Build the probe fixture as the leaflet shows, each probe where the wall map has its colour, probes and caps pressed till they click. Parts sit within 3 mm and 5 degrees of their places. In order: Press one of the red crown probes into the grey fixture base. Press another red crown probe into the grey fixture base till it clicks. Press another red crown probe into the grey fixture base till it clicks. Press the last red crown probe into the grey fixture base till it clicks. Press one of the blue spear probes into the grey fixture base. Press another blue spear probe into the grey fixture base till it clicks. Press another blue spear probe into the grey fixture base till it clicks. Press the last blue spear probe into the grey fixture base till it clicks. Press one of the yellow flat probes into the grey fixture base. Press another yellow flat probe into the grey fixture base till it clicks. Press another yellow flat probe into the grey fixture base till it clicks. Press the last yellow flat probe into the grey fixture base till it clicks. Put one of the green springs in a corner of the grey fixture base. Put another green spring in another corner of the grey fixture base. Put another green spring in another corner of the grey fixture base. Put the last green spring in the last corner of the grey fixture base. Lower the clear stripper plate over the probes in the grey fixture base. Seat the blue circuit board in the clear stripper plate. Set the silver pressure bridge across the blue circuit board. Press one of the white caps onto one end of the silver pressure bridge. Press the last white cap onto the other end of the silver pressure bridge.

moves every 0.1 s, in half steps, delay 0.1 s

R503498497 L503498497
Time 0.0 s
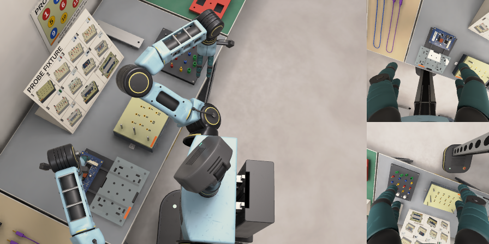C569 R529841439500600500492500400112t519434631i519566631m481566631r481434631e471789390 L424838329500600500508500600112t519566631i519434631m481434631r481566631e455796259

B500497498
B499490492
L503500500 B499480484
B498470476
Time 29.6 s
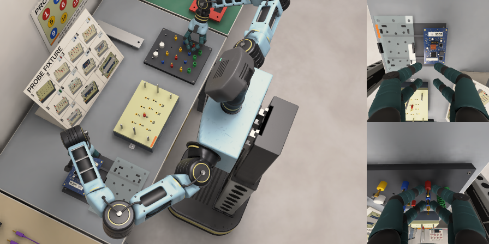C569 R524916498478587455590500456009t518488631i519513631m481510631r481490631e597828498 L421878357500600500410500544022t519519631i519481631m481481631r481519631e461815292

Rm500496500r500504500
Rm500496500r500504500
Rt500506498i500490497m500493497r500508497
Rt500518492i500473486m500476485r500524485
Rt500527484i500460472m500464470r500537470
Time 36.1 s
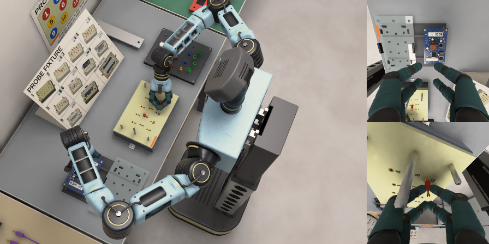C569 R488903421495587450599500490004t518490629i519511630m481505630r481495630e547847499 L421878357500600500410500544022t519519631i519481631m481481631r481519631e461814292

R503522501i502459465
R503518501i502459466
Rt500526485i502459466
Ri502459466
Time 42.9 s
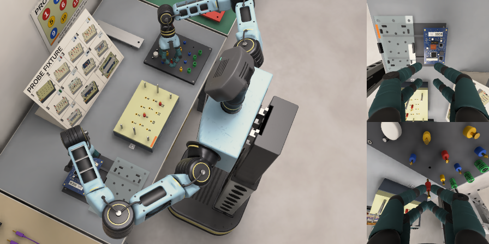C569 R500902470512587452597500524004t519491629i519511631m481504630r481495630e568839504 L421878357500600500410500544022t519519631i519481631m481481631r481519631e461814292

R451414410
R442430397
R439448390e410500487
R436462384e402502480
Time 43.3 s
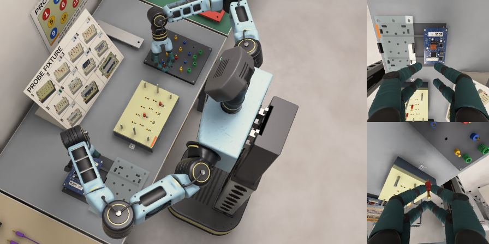C569 R491889455513587452597499524004t519491629i519511631m481504630r481495630e560838504 L421878357500600500410500544022t519519631i519481631m481481631r481519631e461814292

R437474382e396500472
R436484380
R434494381
R433504379
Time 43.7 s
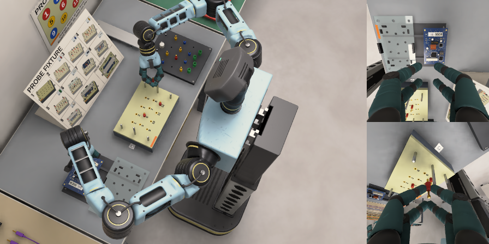C569 R480884436513587452597499525004t519491629i519511631m481504630r481495630e543838499 L421878357500600500410500544022t519519631i519481631m481481631r481519631e461814292

R434514381
R435526382
R438538388
R446550400
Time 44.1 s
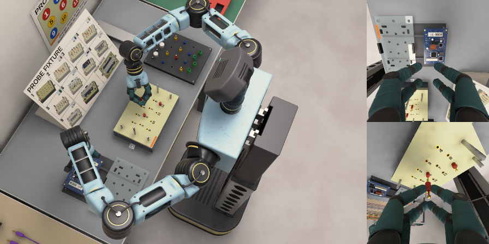C569 R468887416514587452597499525004t519491629i519511631m481504630r481495630e525840489 L421878357500600500410500544022t519519631i519481631m481481631r481519631e461814292

R457558419t499526484i500458465
R471560443
R485554469
R495542489
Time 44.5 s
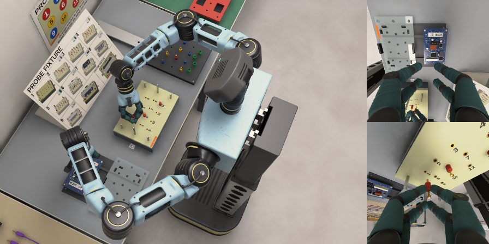C569 R461896402514586452597499525004t518491629i519511630m481504630r481495630e515844477 L421878356500600500410500544022t519519631i519481631m481481631r481519631e461814291

R499524498
hold
R503504501
R503500501501500502500
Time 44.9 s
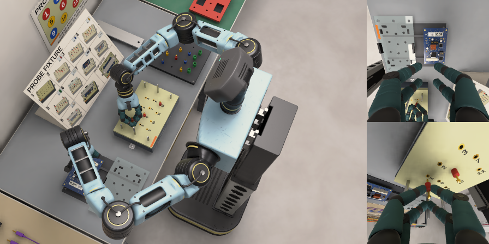C569 R460900402513586451597499524004t518491629i519511630m481504630r481495630e514847475 L421878357500600500410500544022t519519631i519481631m481481631r481519631e461814291

hold
hold
hold
R504506505
R503510505
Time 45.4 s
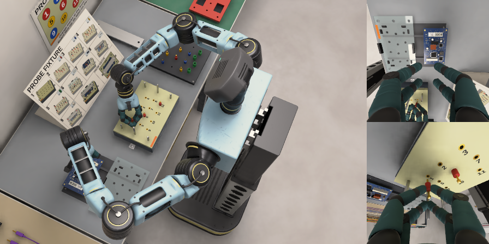C569 R460900402512587452597500524004t518491629i519511630m481504630r481495630e514847475 L421878357500600500410500544022t519519631i519481631m481481631r481519631e461814291

R503512505
R504508503
R504506498
R505506497
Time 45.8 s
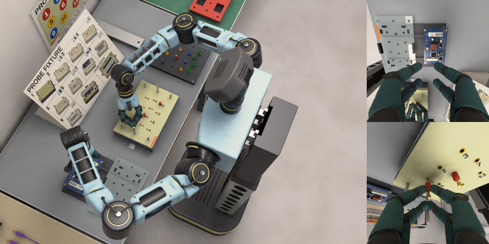C569 R460902402512587452597500524004t518491629i519511631m481504630r481495630e514847476 L421878357500600500410500544022t519519631i519481631m481481631r481519631e461814291

R504506498
R503506501
Rt501525485
hold
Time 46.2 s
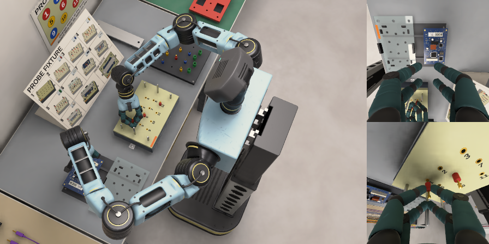C569 R461903402512587452597500524004t518491629i519511630m481504630r481495630e514848475 L421878357500600500410500544022t519519631i519481631m481481631r481519631e461814291

hold
R501508502
R500516500
R500520500
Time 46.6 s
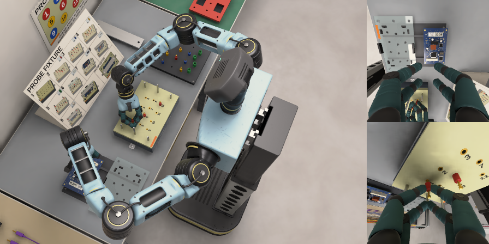C569 R460904402512587452597500524004t519491629i519511630m481504630r481495630e514848475 L421878357500600500410500544022t519519631i519481631m481481631r481519631e461814291

R500522500
hold
R501514502
R503512501
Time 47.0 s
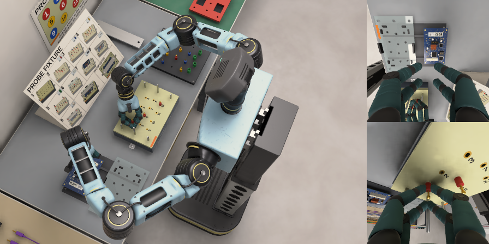C569 R460906402512587452597500524004t519491629i519511630m481504630r481495630e514849474 L421878357500600500410500544022t519519631i519481631m481481631r481519631e461814292

hold
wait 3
R503508501t500514494i500475486m500477486r500522486
R503504501t500501500i500501500m500499500r500499500
Rt500498500i500502500m500502500r500498500
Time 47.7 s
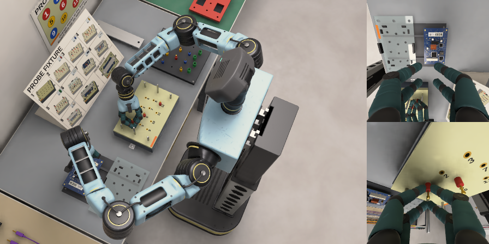C569 R460906402512587452597500524005t519490630i519511630m481504630r481494630e514849474 L421878357500600500410500544022t519519631i519481631m481481631r481519631e461814292

R503502501t500496500i500504500m500504500r500496500
R503498501t500493500i500505500m500511500r500492500
R504494500t500492501i500506501r500492500
R504480500t500497501i500506501m500509500r500493500
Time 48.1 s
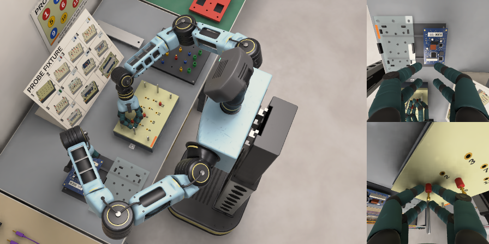C569 R460906402512587452597500524015t519485630i519516630m481511631r481488631e514849475 L421878357500600500410500544022t519519631i519481631m481481631r481519631e461814292

R506462504i500501500m500505500
R512438516i500499500
R521420534
R536418562
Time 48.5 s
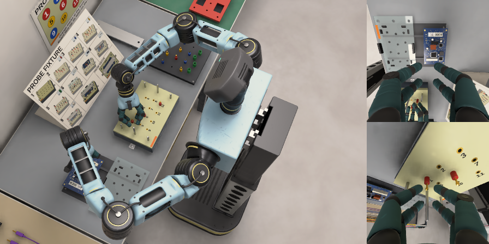C569 R461899403512587452597500524019t519483631i519519631m481517631r481483631e515847476 L421878357500600500410500544022t519519631i519481631m481481631r481519631e461814291

R551426584t500499500
R562442603
R567458612
R571474617
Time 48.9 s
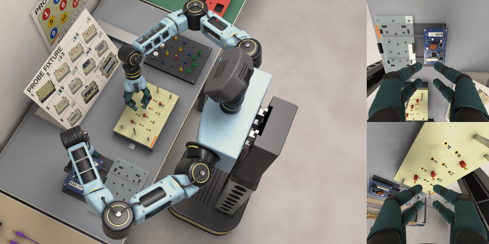C569 R469888417511587452597501524019t519482631i519518631m481517631r481483631e523842487 L421878357500600500410500544022t519519631i519481631m481481631r481519631e461814291

R572486619
R573498620
R573506620
R571514621
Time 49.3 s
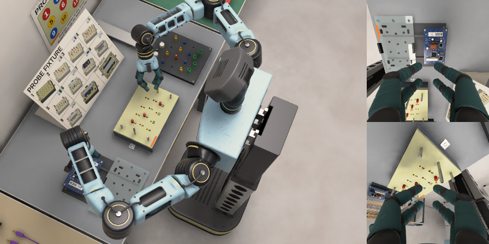C569 R480885437511587451597501524020t519482631i519518631m481517631r481483631e540840498 L421878357500600500410500544022t519519631i519481631m481481631r481519631e461814291

R572522619e597484527
R569530618
R568536616
R567546612
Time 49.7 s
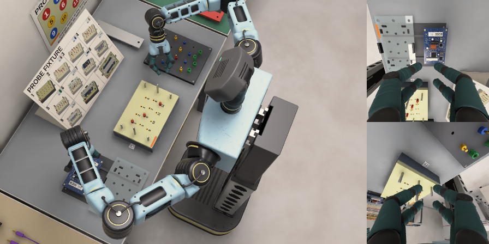C569 R491889457511587451597501524020t519482631i519518631m481517631r481483631e557837503 L421878357500600500410500544022t519519631i519481631m481481631r481519631e461814291

R567556608
R561570600
R556582589
R543586566
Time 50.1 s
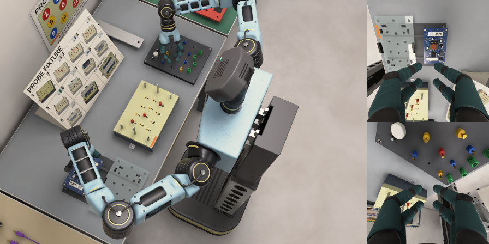C569 R501899474512586451597500524020t519482631i519518631m481517631r481483631e570837504 L421878357500600500410500544022t519519631i519481631m481481631r481519631e461814292

R529584546
R516572525
R510556511
R504534503
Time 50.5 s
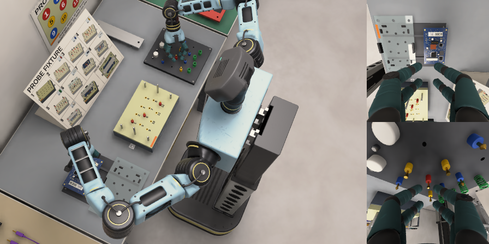C569 R506913482512586451597500524020t519482631i519518631m481517631r481483631e572839504 L421878357500600500410500544022t519519631i519481631m481481631r481519631e461814292

hold
hold
hold
hold
hold
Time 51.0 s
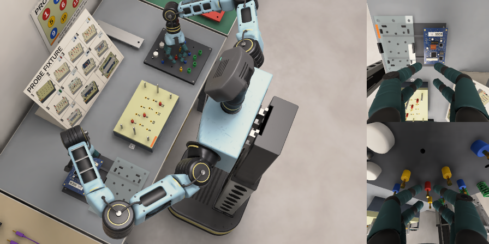C569 R506916482512587452597500524020t519482631i519518631m481517631r481483631e571841503 L421878357500600500410500544022t519519631i519481631m481481631r481519631e461814292

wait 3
R501498497
hold
hold
Rt500504500i500496500m500496500r500504500
hold
Rt500504500i500496500m500496500
Rt500504500i500496500m500496500r500504500
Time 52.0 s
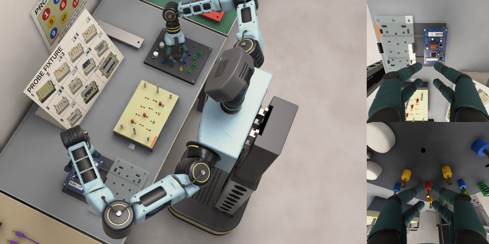C569 R506916482512587452597500524013t519485631i519515631m481515631r481486631e571841503 L421878357500600500410500544022t519519631i519481631m481481631r481519631e461814292

Rt500504500i500496500m500496500r500504500
Rt500504500i500496500m500496500
Rt500499500i500501500m500496500r500504500
Rm500496501r500504501
Rm500496500
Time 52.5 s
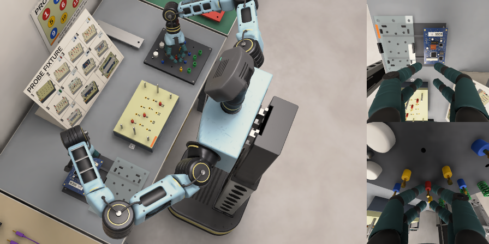C569 R506916482512587452597500524009t519488631i519513632m481510631r481490631e571841503 L421878357500600500410500544022t519519631i519481631m481481631r481519631e461814292

Rm500495500r500504500
Rt500507497i500489496m500491495r500509495
Rt500519491i500472485m500475484r500525484
Rt500501500i500499500m500498499r500502499
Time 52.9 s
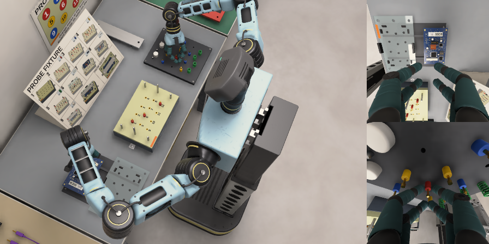C569 R506916482512587452597500524010t519487631i519513631m481506631r481493631e571841503 L421878357500600500410500544022t519519631i519481631m481481631r481519631e461814292

Rt500511495i500482491m500481490r500519490
Rt500521488i500467478m500467476r500533476
Rt500528482i500459468m500459465r500541465
Rm500460465
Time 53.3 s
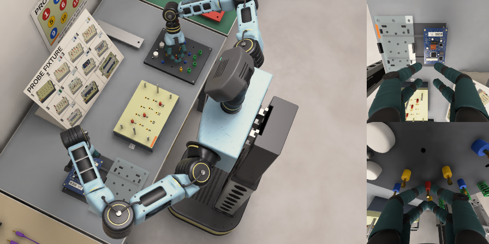C569 R506916482512587452597500524006t519489630i519511630m481505630r481495630e571841503 L421878357500600500410500544022t519519631i519481631m481481631r481519631e461814292

hold
R502490499t500526484
R502474499
R498452486
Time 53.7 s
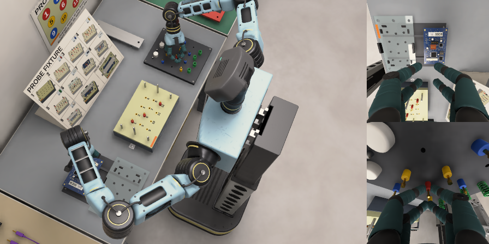C569 R506915482512587452597500524005t519490629i519511630m481504630r481495630e571841503 L421878357500600500410500544022t519519631i519481631m481481631r481519631e461814292

R491432462
R483422437500498500500
R477420414500496500500
R471424397
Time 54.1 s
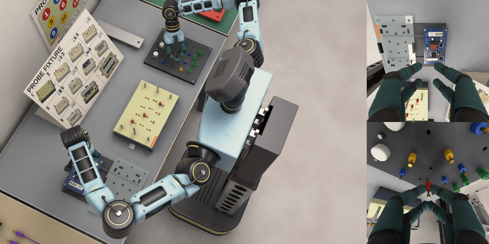C569 R505906477512587452597500524005t519490629i519511630m481504630r481495630e572838504 L421878357500600500410500544022t519519631i519481631m481481631r481519631e461814292

R468430387497496499500e454496502
R467436380497496499500e440496500
R466442377497494499500
R467450374
